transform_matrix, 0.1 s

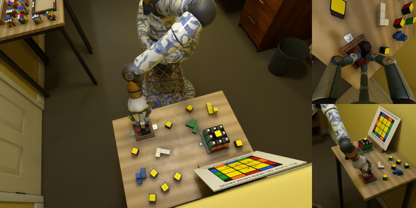R 553 -148 58, 49 2 -87, 58 -75 31, 16, tips 0 -17 146, 11 7 144, -16 10 146. Camera 899 -56 879, -47 -2 -88, 9 99 -7
matrix: 0.646 0.582 0.494 0.553 0.661 -0.750 0.019 -0.148 0.382 0.314 -0.869 0.058; gripper: 0.016; thumb: 0.000 -0.017 0.146; index: 0.011 0.007 0.144; middle: -0.016 0.010 0.146

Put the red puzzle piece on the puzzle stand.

matrix: 0.646 0.582 0.494 0.552 0.661 -0.750 0.019 -0.147 0.381 0.314 -0.869 0.056; gripper: 0.002; thumb: 0.000 -0.013 0.145; middle: -0.011 0.004 0.144
